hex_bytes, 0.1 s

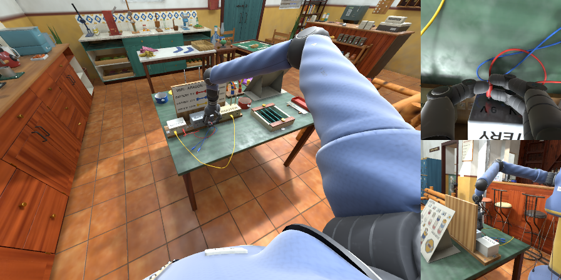R 11 660 792, -1 100 2, -90 0 -44, 1, tips 0 -15 160, 15 6 162, -15 11 161. Base. Camera 706, 0 72 69, 100 0 0

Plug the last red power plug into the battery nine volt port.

80D8017F9800800800FFF800800800800800800800800800800800800
